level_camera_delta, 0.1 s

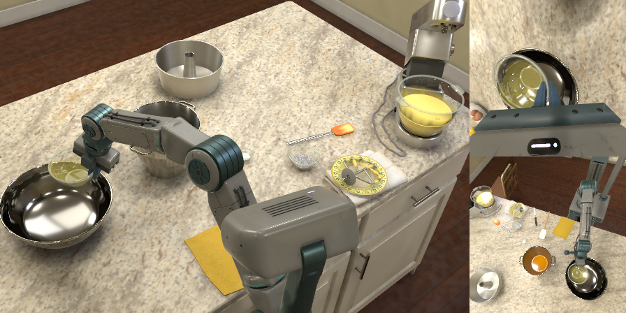R -319 1127 1122, -20 96 19, 87 27 -41, 5. Camera 1312, 4 68 73, 100 -5 0

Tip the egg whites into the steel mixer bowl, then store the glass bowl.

R464540472498498503495
